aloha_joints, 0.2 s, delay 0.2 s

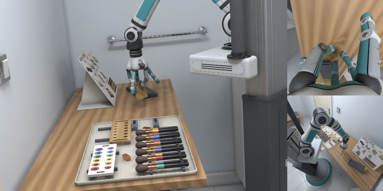R joints -27 30 115 -1 36 22, 478 209 113, -2 -3 -100, 99 11 -2, 3, tips 0 -9 145, 94 -31 143, 6 8 146, -6 8 146, -99 -32 141. Torso joints 722. Base. Camera -885 1477 571, 70 -66 -26, -70 -71 -10
[-0.470, 0.522, 2.015, -0.026, 0.628, 0.377, 0.02, 0.000, -0.009, 0.145, 0.094, -0.031, 0.143, 0.006, 0.008, 0.146, -0.006, 0.008, 0.146, -0.099, -0.032, 0.141, 0.722, 0.000, 0.000, 0.000]

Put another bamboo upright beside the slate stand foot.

[-0.266, 0.586, 1.907, -0.047, 0.672, 0.473, 0.16, 0.000, 0.021, 0.119, 0.094, -0.030, 0.144, -0.011, -0.017, 0.122, 0.011, -0.017, 0.122, -0.100, -0.033, 0.140, 0.722, 0.000, 0.000, 0.000]
